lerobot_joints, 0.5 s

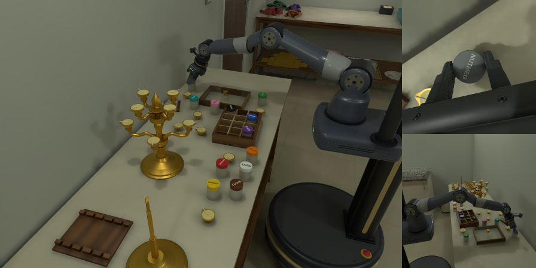R joints 15 78 25 -3 49 7, 807 -204 60, 43 -16 -89, -33 -94 1, 42. Torso joints 507. Base. Camera 321 1194 729, 24 -79 -57, -96 -30 0
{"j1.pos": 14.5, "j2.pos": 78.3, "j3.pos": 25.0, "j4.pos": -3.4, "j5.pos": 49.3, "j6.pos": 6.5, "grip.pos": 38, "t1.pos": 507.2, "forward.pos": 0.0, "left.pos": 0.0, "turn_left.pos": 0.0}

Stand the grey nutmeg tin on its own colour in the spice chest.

{"j1.pos": 14.4, "j2.pos": 75.8, "j3.pos": 25.6, "j4.pos": -3.4, "j5.pos": 51.2, "j6.pos": 6.5, "grip.pos": 30, "t1.pos": 507.3, "forward.pos": 0.0, "left.pos": -0.1, "turn_left.pos": 0.0}
